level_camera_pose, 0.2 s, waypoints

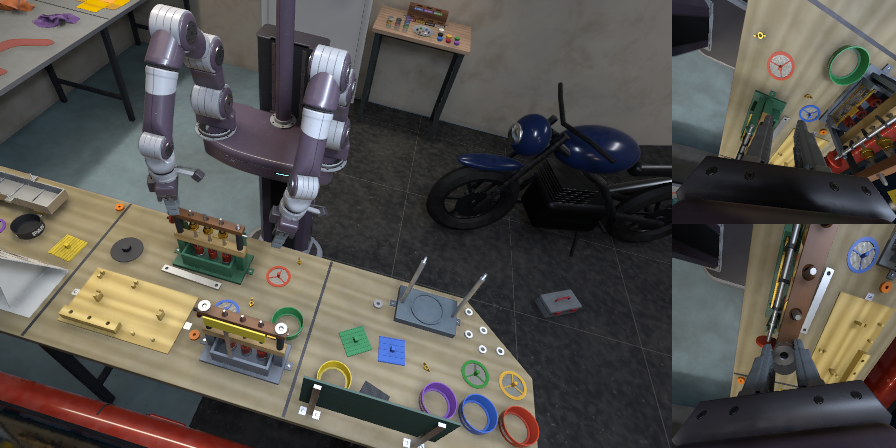R -353 894 757, 1 100 0, 21 0 -98, 29. L -47 890 669, -26 97 0, 1 0 -100, 30. Base. Camera 1132, 10 77 64, 99 -13 0
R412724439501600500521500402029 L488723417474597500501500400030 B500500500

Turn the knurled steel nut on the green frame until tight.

R412723439501600500475500403000
